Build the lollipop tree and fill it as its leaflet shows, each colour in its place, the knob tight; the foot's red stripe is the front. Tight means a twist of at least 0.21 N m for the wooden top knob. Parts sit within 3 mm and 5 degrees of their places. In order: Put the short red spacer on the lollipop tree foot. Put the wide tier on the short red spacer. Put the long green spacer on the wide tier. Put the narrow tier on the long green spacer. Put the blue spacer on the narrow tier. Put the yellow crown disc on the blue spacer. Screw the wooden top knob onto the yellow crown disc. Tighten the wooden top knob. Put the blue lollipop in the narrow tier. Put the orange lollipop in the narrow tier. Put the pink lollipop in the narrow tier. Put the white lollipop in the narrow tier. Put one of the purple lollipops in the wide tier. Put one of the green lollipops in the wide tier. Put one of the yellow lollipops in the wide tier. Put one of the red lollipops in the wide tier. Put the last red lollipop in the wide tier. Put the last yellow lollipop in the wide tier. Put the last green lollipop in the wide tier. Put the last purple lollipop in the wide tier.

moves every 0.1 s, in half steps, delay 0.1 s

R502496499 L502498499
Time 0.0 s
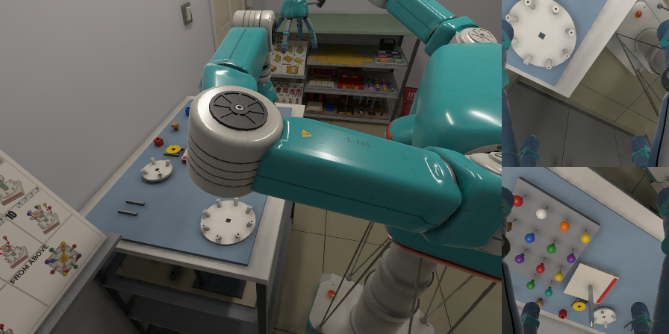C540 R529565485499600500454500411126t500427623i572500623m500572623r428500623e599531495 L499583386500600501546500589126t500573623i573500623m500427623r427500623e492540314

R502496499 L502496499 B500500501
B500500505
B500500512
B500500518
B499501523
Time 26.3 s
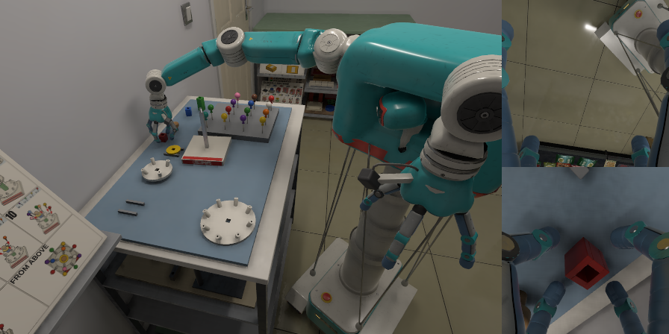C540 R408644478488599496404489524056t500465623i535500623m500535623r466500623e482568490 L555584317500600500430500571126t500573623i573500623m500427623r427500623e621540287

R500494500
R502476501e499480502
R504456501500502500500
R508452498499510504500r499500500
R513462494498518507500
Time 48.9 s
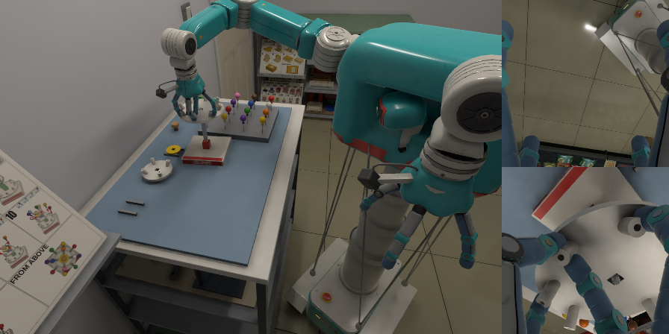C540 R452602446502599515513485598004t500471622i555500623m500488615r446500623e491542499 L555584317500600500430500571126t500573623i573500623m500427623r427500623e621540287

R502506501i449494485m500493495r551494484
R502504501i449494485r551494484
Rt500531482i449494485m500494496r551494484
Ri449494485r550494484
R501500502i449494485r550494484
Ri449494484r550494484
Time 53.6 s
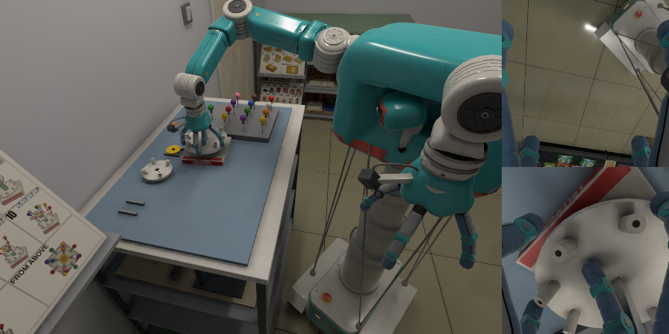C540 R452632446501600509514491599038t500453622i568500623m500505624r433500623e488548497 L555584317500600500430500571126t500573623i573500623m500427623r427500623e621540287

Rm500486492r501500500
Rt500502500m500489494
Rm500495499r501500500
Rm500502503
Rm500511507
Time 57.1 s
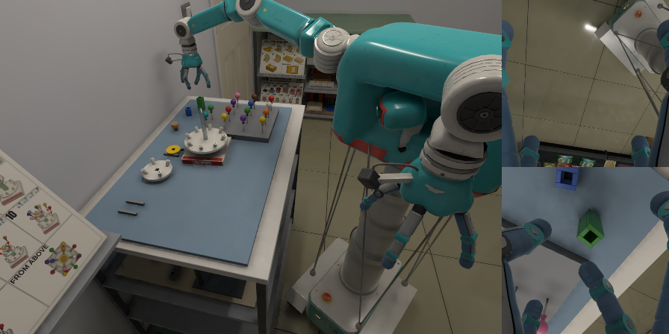C540 R435617537500600499549501587032t500457623i568500623m500502620r433500623e500544511 L555584317500600500430500571126t500573623i573500623m500427623r427500623e621540287

hold
R502496501
Rt500501500i499500500m500503501r501500500
Rt500509500i490500500m500528503r510500500
Rt500512500i488500500r512500500
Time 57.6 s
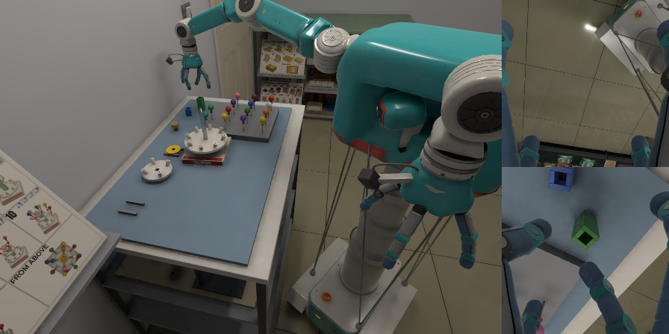C540 R435618537499600499549501587033t500458623i567500623m500504621r433500623e499544510 L555584317500600500430500571126t500573623i573500623m500427623r427500623e621540287

Rt500508500i488500500r512500500
Rt500505500i488500500r512500500
Ri488500500r512500500
Ri488500500r512500500
Ri488500500r512500500
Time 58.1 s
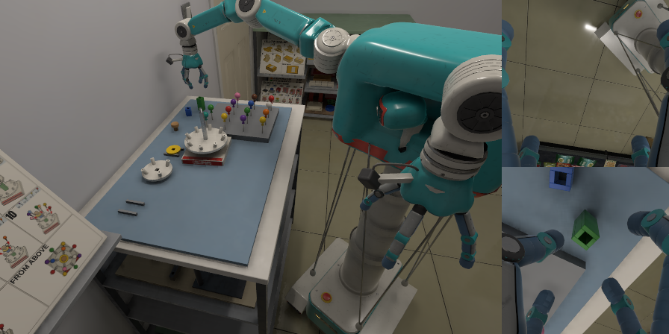C540 R435618537499600499549501587047t500469624i548500623m500530623r452500623e499544510 L555584317500600500430500571126t500573623i573500623m500427623r427500623e621540287

Ri488500500r512500500
Ri488500500r512500500
Rt500505498i495500499m500494498r505500499
Rt500513496i485500496m500482494r515500496
Rt500502499i497500499m500498499r503500499
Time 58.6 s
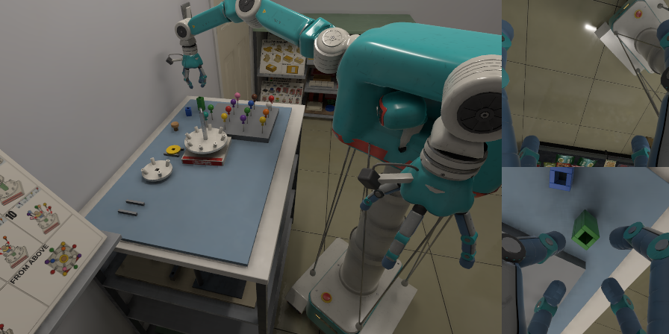C540 R435618537499600499549501587042t500472623i533500623m500527622r467500623e499544510 L555584317500600500430500571126t500573623i573500623m500427623r427500623e621540287

Rt500495501i499500501m500506502r501500501
Rt500492502
R504512501500496500500
R509536504500492500500
R512554505500490500500
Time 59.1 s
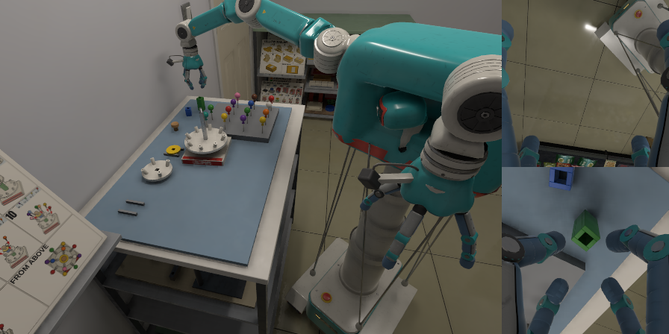C540 R436622538500600499546501589046t500470623i530500623m500529623r470500623e499545510 L555583317500600500430500571126t500573623i573500623m500427623r427500623e621540287

R510560506500492500500m500501500
R507556502500494500500
R502546501
R501530502
hold
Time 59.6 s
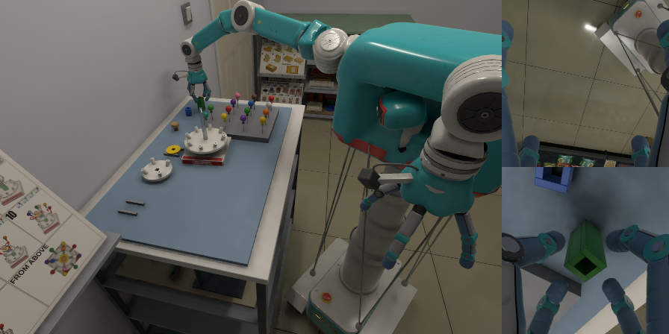C540 R437636538500600499542501591047t500470623i530500623m500530623r470500623e496550508 L555584317500600500430500571126t500573623i573500623m500427623r427500623e621540287

hold
R502496499
hold
Rt500505500i495500500m500495500r505500500
Rt500512500i488500500m500488500r512500500
R500494500t500512500i488500500m500488500r512500500
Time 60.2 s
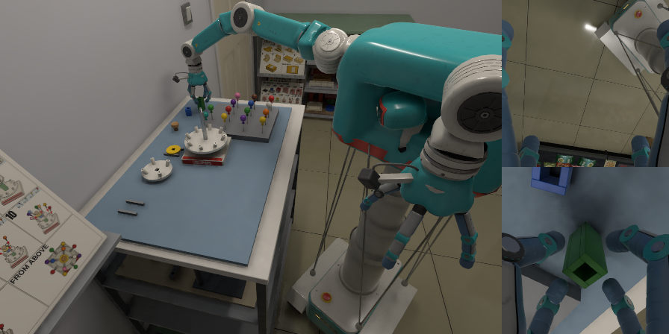C540 R437636538500600499542501591045t500471623i530500623m500529623r471500623e495551508 L555584317500600500430500571126t500573623i573500623m500427623r427500623e621540287

Rt500512500i488500500m500488500r512500500
Rt500504499i493500498m500493498r506500498
Rt500514493i479500489m500479489r521500489
Rt500523485i468500477m500468476r531500477
Rt500526481i464500471m500464471r535500472
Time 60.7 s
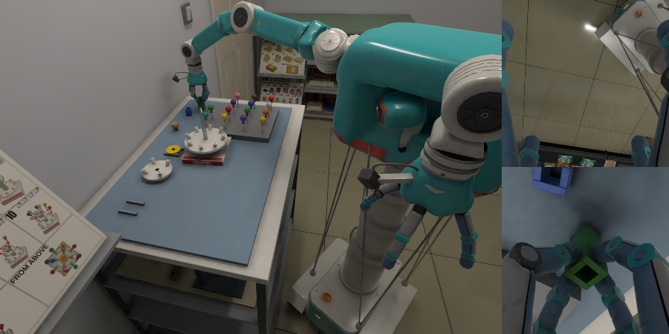C540 R437636538500600499542501591020t500484623i517500623m500517623r484500622e495551508 L555584317500600500430500571126t500573623i573500623m500427623r427500623e621540287

Ri465500472r534500473
Rm500465473
R501498502t500520487i471500480m500471480r527500481
Rt500520488
hold
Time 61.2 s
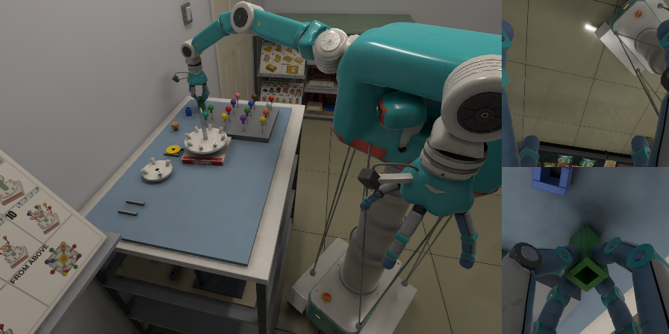C540 R437636538500600499542501591018t500485622i516500622m500516622r485500621e495551508 L555584317500600500430500571126t500573623i573500623m500427623r427500623e621540287

R502496499
R502492499
R501470498
R502446491
R507428473500496500500
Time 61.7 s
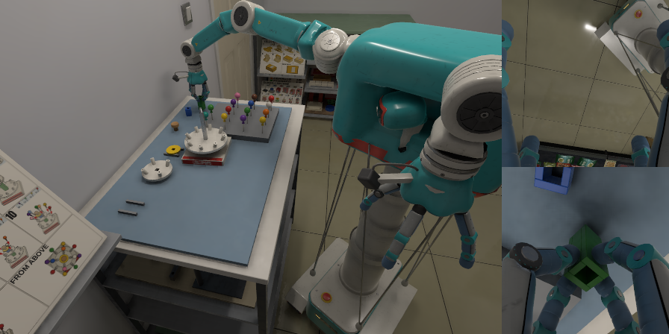C540 R437634538500600499542501591018t500485622i516500622m500516622r485500622e496550509 L555584317500600500430500571126t500573623i573500623m500427623r427500623e621540287

R512418453500492500500
R513412443500492500500
R513408441500492500500
R514410438500490500500t500522486i469500478m500469478r529500480e544480525
R515416432500490500500
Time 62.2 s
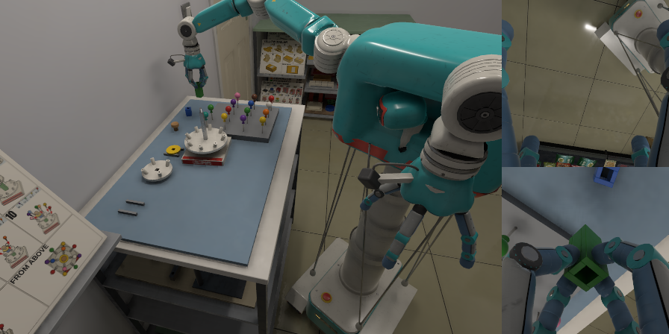C540 R439612525499600500536500593018t500485622i516500622m500516622r485500622e509537516 L555583317500600500430500571126t500573623i573500623m500427623r427500623e621540287

R516426421499490498500t500524483i466500474m500466474r532500476
R520440412499490498500t500527480i463500469m500463469r535500471
R521454403498490499500t500526482i465500472m500465472r534500474
R522466399498490501500t500520487i471500480m500471480r527500482
R522476397500492500500
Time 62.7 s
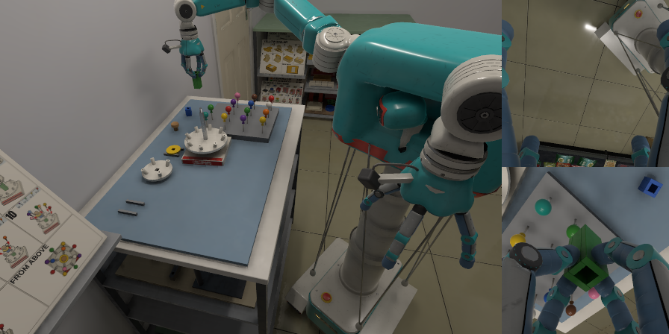C540 R444594502500600500527500596017t500485622i516500622m500516622r485500621e515534519 L555584317500600500430500571126t500573623i573500623m500427623r427500623e621540287

R521482395499492498500
R523484394499490498500
R521482395500490500500
R522482399498492501500
R521484407498492499500
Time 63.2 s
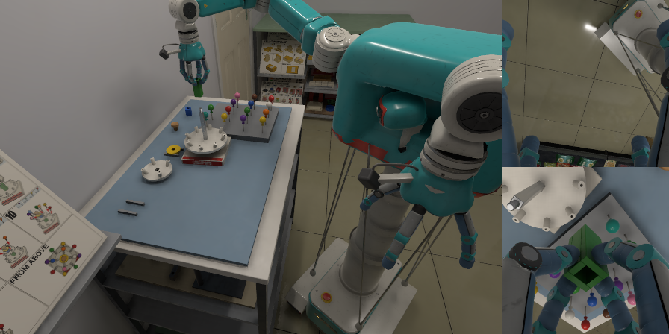C540 R450589473500600500519500598018t500485622i516500622m500516622r485500622e509535515 L555584317500600500430500571126t500573623i573500623m500427623r427500623e621540287

R516488429499494498500
R510490454500496500500
R507494479
R503496495
R501496502
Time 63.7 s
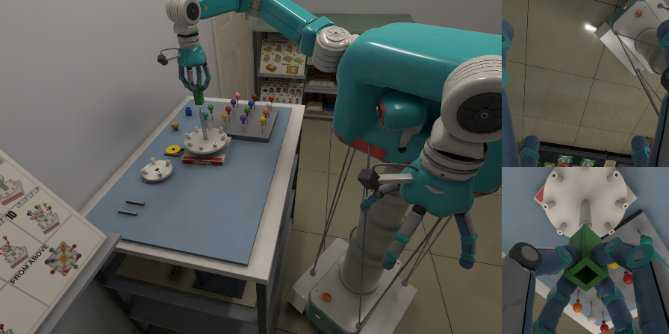C540 R453587456500600500514500599018t500485622i516500622m500516622r485500622e503536510 L555584316500600500430500571126t500573623i573500623m500427623r427500623e621540287

hold
hold
R501500502
R500512500501498502500
R500526500
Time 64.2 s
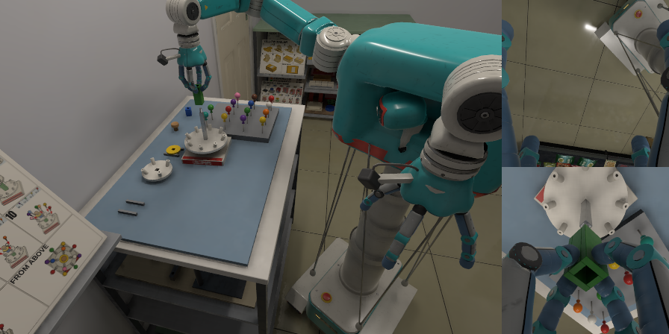C540 R453587456500600500514500599018t500485622i516500622m500516622r485500622e503536510 L555584317500600500430500571126t500573623i573500623m500427623r427500623e621540287

R500528500501498502500
R500524500
R502520501
R502516501
hold
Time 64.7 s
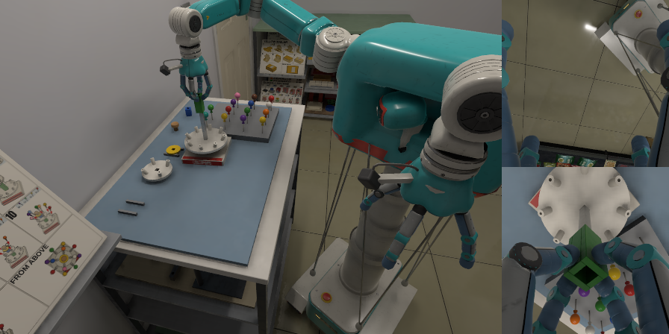C540 R453595456499600500512500599018t500485622i516500622m500516622r485500622e502537510 L555584317500600500430500571126t500573623i573500623m500427623r427500623e621540287

hold
hold
R502516501i471499480r527499483
R502536501
R500550500
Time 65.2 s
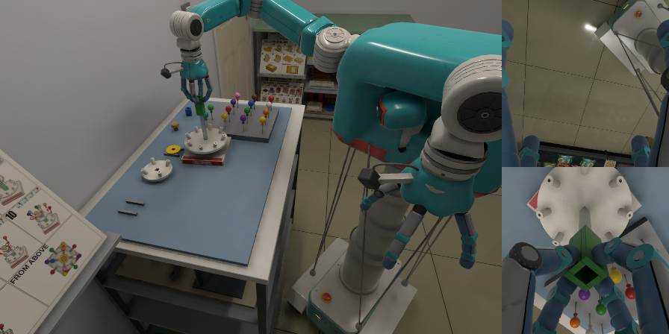C540 R453597456499600500512500599018t500485622i516500622m500516622r485500622e502537510 L555583317500600500430500571126t500573623i573500623m500427623r427500623e621540287

R500558500i471499479r527499482
R500560500
R500560500
R502552499i471499479r527499482
R502540499i471499479r527499482
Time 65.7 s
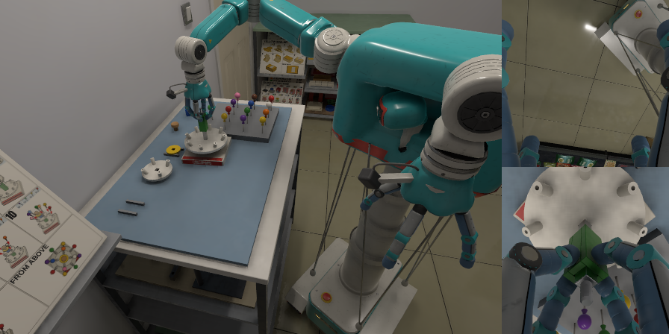C540 R453615456499600500512500599018t500485622i516500622m500516622r485500622e499540508 L555583317500600500430500571126t500573623i573500623m500427623r427500623e621540287

R502528499i471499479r527499482
R500518500i471499479r527499482
R500508500t500523484i468499475m500468476r531499478
Rt500526481i465499471m500465472r534499474
Rt500527480i464499469m500464470r535499472
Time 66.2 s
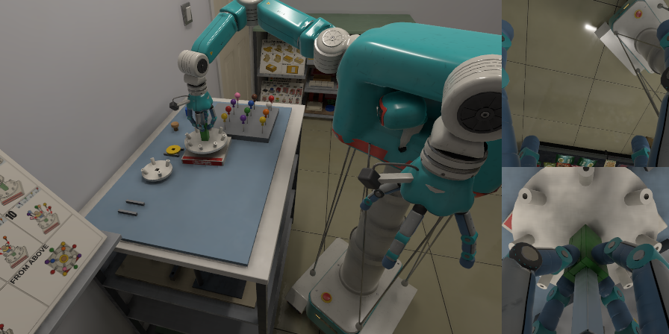C540 R453622456499600500513500599018t500485622i516500622m500516622r485500622e498541508 L555583317500600500430500571126t500573623i573500623m500427623r427500623e621540287

Rt500528479i462499467m500462468r536499470
Rt500522485i469499477m500469478r529499479
Rt500508496i488500494m500488494r511500495
Rt500499500i501500500m500501500r499500500
Rt500498500i502500500m500502500r498500500
Rt500497500i503500500m500503500r497500500
Rt500496500i503500500m500503500r497500500
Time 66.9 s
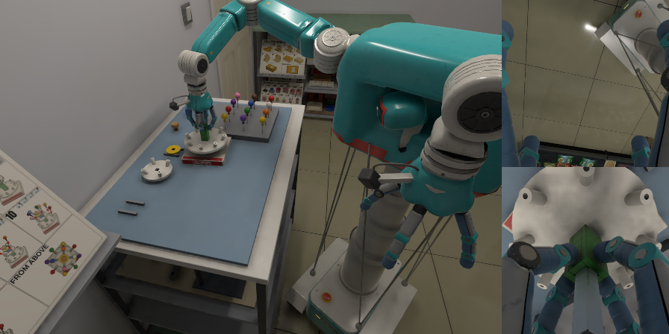C540 R453622456499600500512500599022t500483622i518500622m500518622r483500622e498541508 L555583317500600500430500571126t500573623i573500623m500427623r427500623e621540287

Rt500487500i512500500m500513500r486500500
Rt500480501i520500501m500520501r479500501
Rt500474501i526500501m500526501r473500501
Rt500473500i529500500m500528500r472500500
Rt500472500i529500500m500529500r471500500
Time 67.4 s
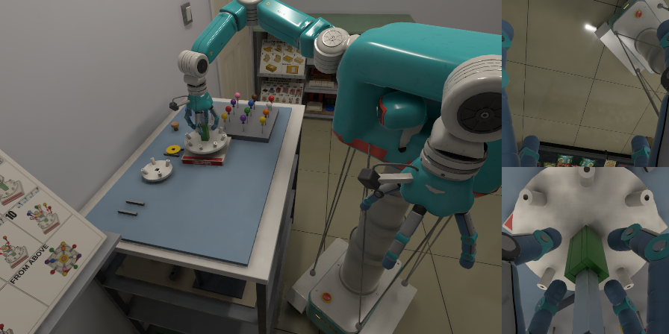C540 R453622456499600500512500599070t500458623i540500624m500541624r459500624e498541508 L555584317500600500430500571126t500573623i573500623m500427623r427500623e621540287

Rt500482499i521500499
Rt500490499
Rt500496500
hold
hold
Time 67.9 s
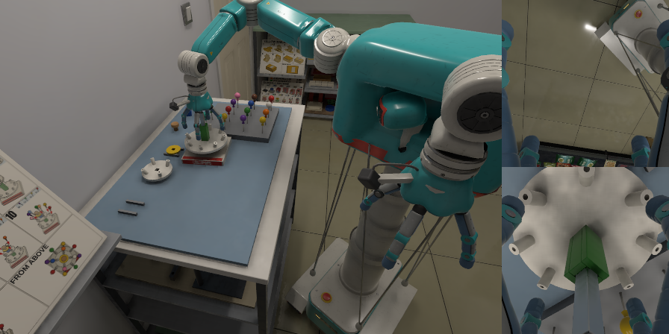C540 R453622456499600500512500599117t500435623i565500623m500565624r435500623e498541508 L555584317500600500430500571126t500573623i573500623m500427623r427500623e621540287

hold
hold
hold
hold
R502492501
R502474501
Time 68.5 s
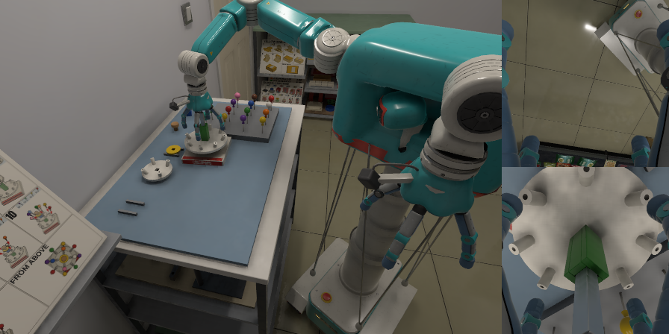C540 R453622456499600500512500599118t500434623i565500623m500565624r435500623e498541508 L555584317500600500430500571126t500573623i573500623m500427623r427500623e621540287

R501450502
R500426500
R498412499
R487428491500508500500
R474456482500518500500
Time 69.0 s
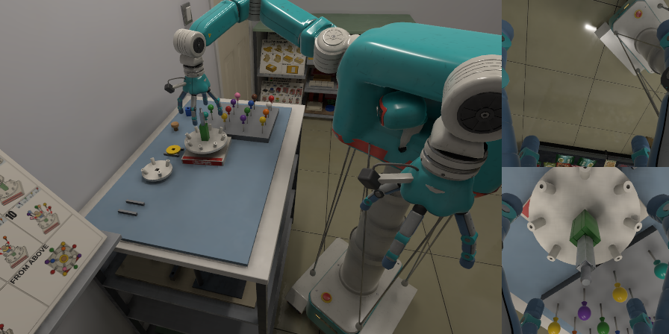C540 R453605456498600500513500599118t500434623i565500623m500565624r435500623e501538509 L555583317500600500430500571126t500573623i573500623m500427623r427500623e621540287

R459490472500528500500
R449516466500532500500
R447528465500534500500
R447530465500536500500
R447530467500536500500
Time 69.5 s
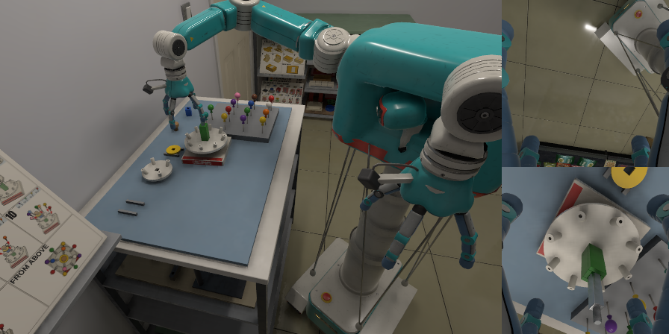C540 R440607447499600500541500591118t500434623i565500623m500565624r435500623e492543501 L555584317500600500430500571126t500573623i573500623m500427623r427500623e621540287

R449528466500534500500
R449528464498534501500
R447526465499534502500e470526442
R447528465501534502500e472524435
R449526464500534500500
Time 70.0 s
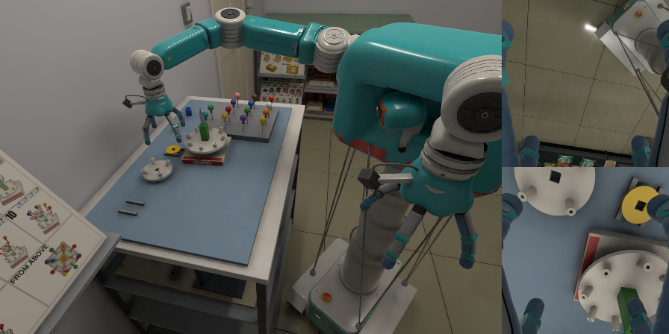C540 R425616437500600500568500573118t500434623i565500623m500565624r435500623e482552486 L555584317500600500430500571126t500573623i573500623m500427623r427500623e621540287

R451526465500532500500
R454524469498530501500
R465518476499524502500
R477510485501516502500
R488502495501508502500
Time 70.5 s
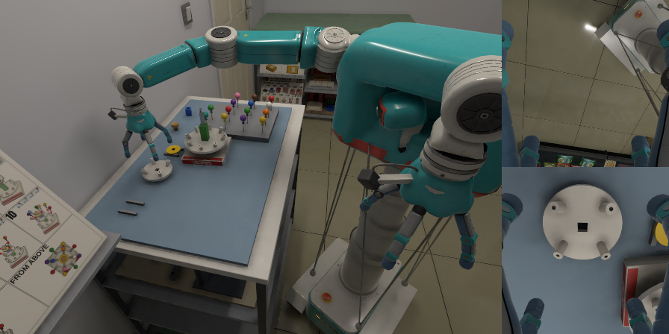C540 R413623429500600499586500552118t500434623i565500623m500565624r435500623e476560467 L555584316500600500430500571126t500573623i573500623m500427623r427500623e621540287

hold
R501496502500500500500
hold
hold
R508512500500498500500
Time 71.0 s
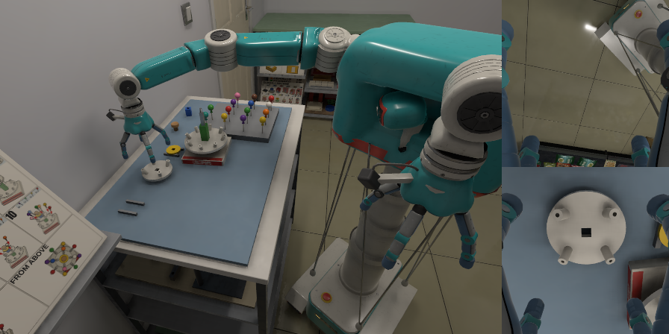C540 R412624429500600500587500550118t500434623i565500623m500565624r435500623e476561463 L555584317500600500430500571126t500573623i573500623m500427623r427500623e621540287

R515528500
R513538501500498500500
R508542500
R504544501
R502542501
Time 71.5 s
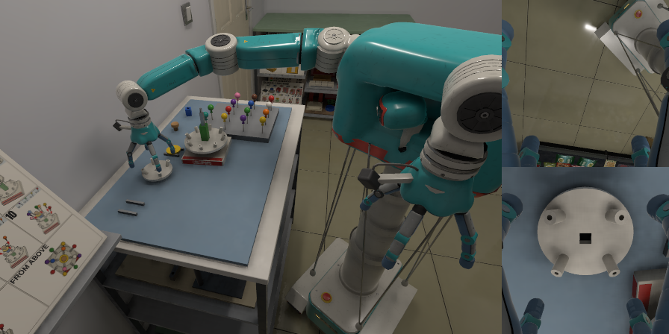C540 R415633428500600500586500551118t500434623i565500623m500565624r435500623e476565465 L555584317500600500430500571126t500573623i573500623m500427623r427500623e621540287

R502536501
R500528500
R500514500
hold
hold
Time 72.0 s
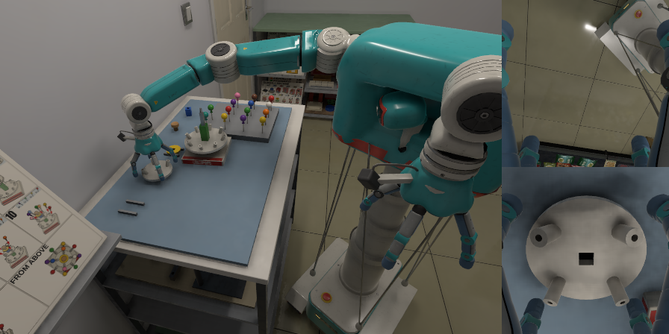C540 R414642428500600500586500551118t500434623i565500623m500565624r435500623e476570463 L555584316500600500430500571126t500573623i573500623m500427623r427500623e621540287

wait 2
Rt500509500i491500500m500493500r508500500
Rt500513500i487500500m500489500r511500500
R501494502i488500500m500490499r511500499
Rt500507499i488500500m500490499r511500499
Rt500504500i495500500m500490500r505500500
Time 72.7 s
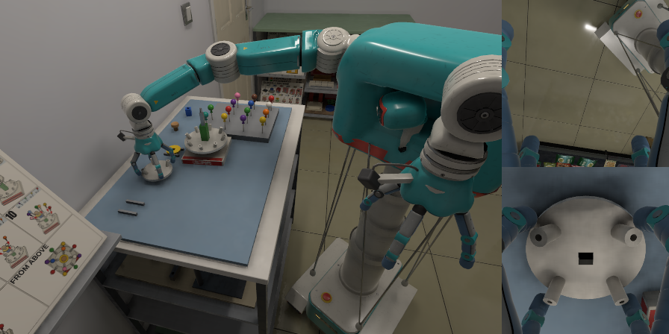C540 R414641428500600500586500551096t500446623i553500623m500555623r446500623e476570463 L555584317500600500430500571126t500573623i573500623m500427623r427500623e621540287

R502496501t500504500i495500500m500495500r506500500
Rt500499500i498500500m500498500r503500500
Rt500509500i478500498m500479498r522500498
Rt500524498i460500490m500460490r541500490
Rt500535493i448500480m500449481r552500481
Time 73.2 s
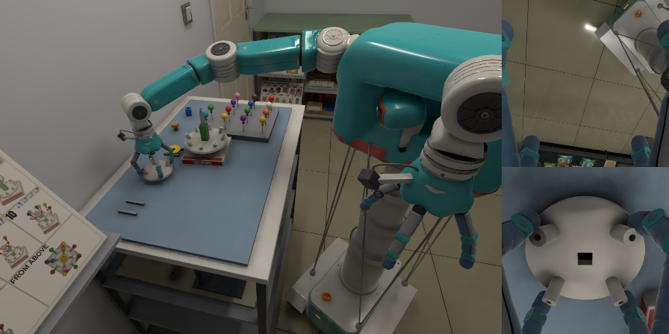C540 R414641428500600500586500551088t500448623i549500623m500549623r450500623e476570463 L555584317500600500430500571126t500573623i573500623m500427623r427500623e621540287

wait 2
Rt500530493i452500481
Rt500529494i454500483m500454483r547500483
Rt500526496i457500486m500457486r543500486
Rt500523497i461499489m500461489r540499489
R501484502t500521498i463499490m500463490r537499490
R502464501t500519498i465499491m500465491r536499491
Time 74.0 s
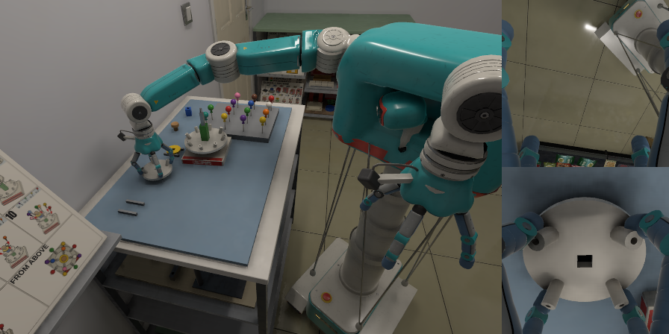C540 R415641428500600500586500551084t500450623i547500623m500548623r452500623e476569463 L555584317500600500430500571126t500573623i573500623m500427623r427500623e621540287

R502442501i466499492m500466492r534499492
R503428503t500518498i467499492m500467492r534499492
R508420508500498500500i467499492r534499492
R518414514t500519498i466499492m500466492r535499492
R526408518500496500500t500520498i465499491m500465491r535499491
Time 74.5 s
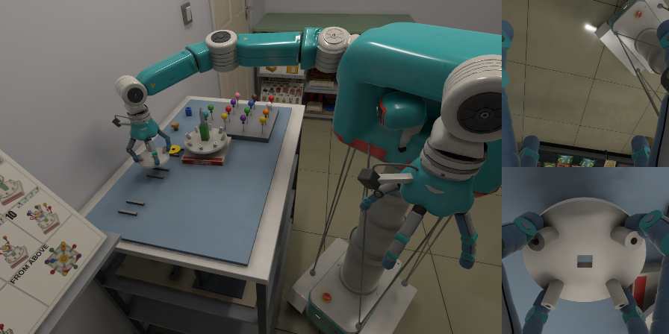C540 R415627429500600500586500552084t500450623i547500623m500548623r452500623e476562468 L555584316500600500430500571126t500573623i573500623m500427623r427500623e621540287

R531404523i465499491r536499491
R534404526500496500500
R539404529500494500500
R549414535499494498500i465499491r536499491
R560428544499496498500i465499491r536499491
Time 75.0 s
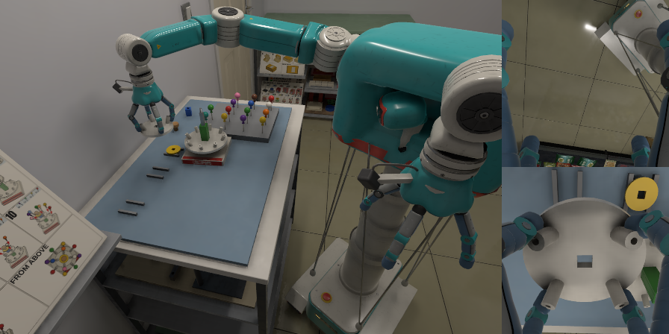C540 R423601435499600500583501555084t500450623i547500623m500548623r452500623e480549481 L555584317500600500430500571126t500573623i573500623m500427623r427500623e621540287

R570454552500496500500i465499491r536499491
R578480558500494500500i465498491r536498491
R580500559i465498491r536498491
R578510558499496498500i465498491r536498491
R564512547i465498491r536498491
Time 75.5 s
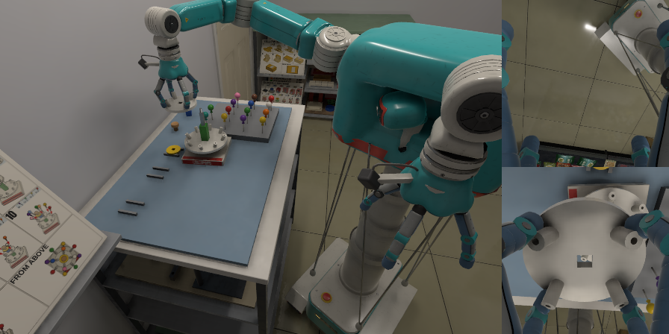C540 R443592449499600500581501559084t500450623i547500623m500548623r452500623e493540502 L555584317500600500430500571126t500573623i573500623m500427623r427500623e621540287

R546510533499498498500i464498491r536498491
R528506519i464498491r536498491
Ri464498491m500464491r536498491
Ri464498491r536498491
Ri464498491r536498491
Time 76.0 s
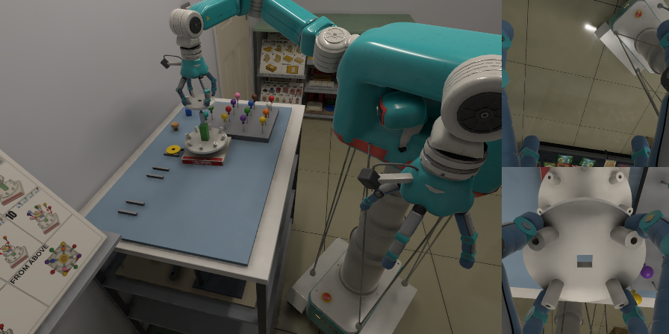C540 R454595457500600500580500560084t500450623i547500623m500548623r452500623e503536510 L555584317500600500430500571126t500573623i573500623m500427623r427500623e621540287

R501496502i464498491r536498491
R501504502t500521498i464498491r537498491
R501520502501500498500i464498491r537498491
R500530500i464498491r537498491
R498530501i463498490r537498490
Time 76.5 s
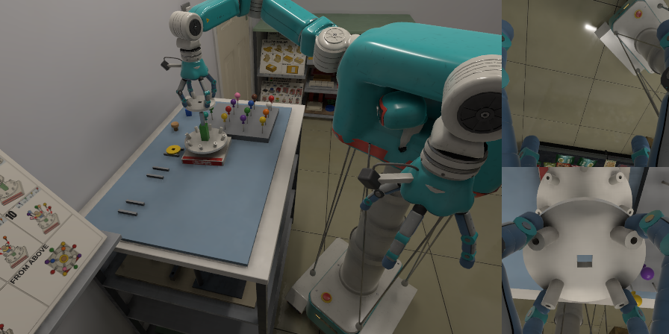C540 R453598457501600500580499560084t500450623i547500623m500548623r452500623e502537510 L555583317500600500430500571126t500573623i573500623m500427623r427500623e621540287

R501524502i463498490m500463490r537498490
R502518501i463497490r538497490
R502512501i463497490r538497490
Ri463497490r538497490
Ri463497490r538497490
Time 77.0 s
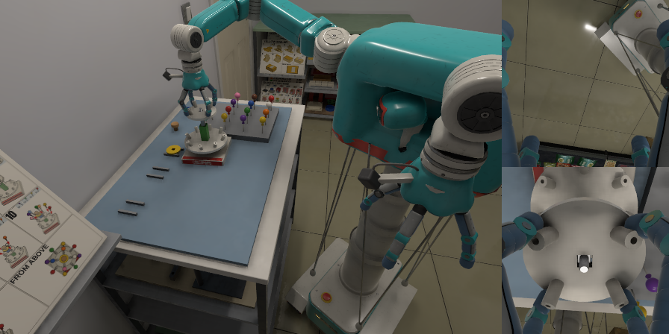C540 R453604457501600500580499560084t500450623i547500623m500548623r452500623e501538509 L555584317500600500430500571126t500573623i573500623m500427623r427500623e621540287

Ri463497490r537497490
Ri463497490r538497490
R501504502i463497490r538497490
R501522502i463497490r538497490
R502534501i463497490r538497490
R502536501i463497490r538497490
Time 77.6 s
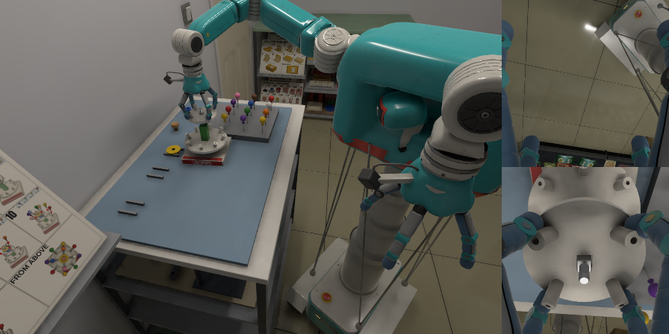C540 R453608457501600500580499560084t500450623i547500623m500548623r452500623e501538509 L555584317500600500430500571126t500573623i573500623m500427623r427500623e621540287

R502530501i463497490r538497490
R502522501i463497490r538497490
R500512500i463496490r538496490
Ri463496490r538496490
Ri463496490r538496490
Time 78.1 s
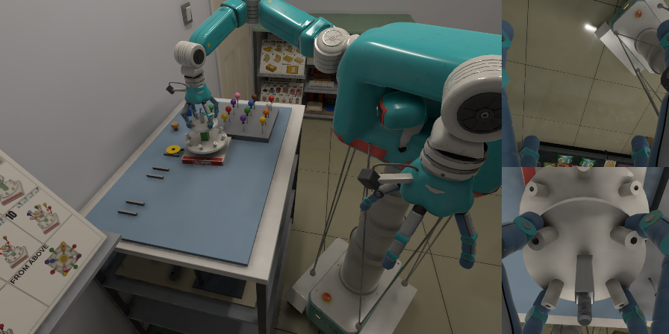C540 R453615457501600500580499560084t500450623i547500623m500548623r452500623e499540508 L555584317500600500430500571126t500573623i573500623m500427623r427500623e621540287

Ri463496490r538496490
Ri463496490r538496490
Rt500511500i480498498m500480498r520498498
Rt500499500i500500501m500500501r500500501
Rt500499500i501500500m500501500r499500500
Rt500498500i502500500m500502500r498500500
Rt500497500i503500500m500503500r497500500
Rt500493500i509500500m500508500r492500500
Rt500492500i510500500m500508500r492500500
Rt500496500i507500500
hold
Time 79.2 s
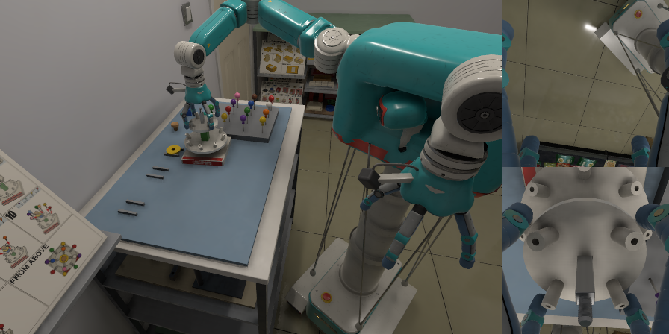C540 R453615457501600500580499560104t500441623i558500624m500557624r442500623e499540508 L555584317500600500430500571126t500573623i573500623m500427623r427500623e621540287

hold
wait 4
R502484501
R502460501
R500436506500498500500
R494418516502496499500
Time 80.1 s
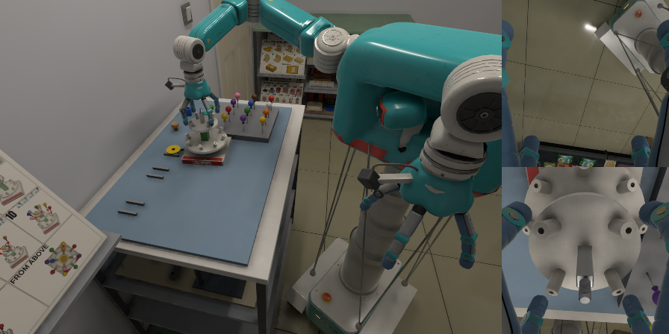C540 R453610457501600500580499561105t500441623i559500624m500559624r441500623e500539509 L555584317500600500430500571126t500573623i573500623m500427623r427500623e621540287

R484426540502488499500
R472454572501474502500
R463478593501466502500e527494522
R459488602502466501500
R459490600502466501500
